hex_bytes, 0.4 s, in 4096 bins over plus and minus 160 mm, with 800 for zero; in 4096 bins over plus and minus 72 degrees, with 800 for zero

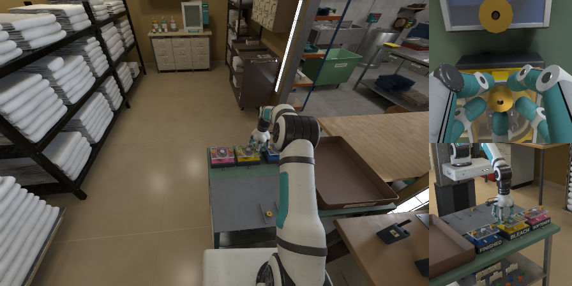R 262 728 705, 0 100 0, -77 0 -63, 33, tips 0 -24 146, 23 -7 146, 14 19 146, -15 20 147, -23 -7 147. Base. Camera 1673, 0 70 72, 100 0 0

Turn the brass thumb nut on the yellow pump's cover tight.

8028027FF7FA807549DC180083A7FD7CF80A80D7D17C47FB8347BD7F883F80A7FC800800800
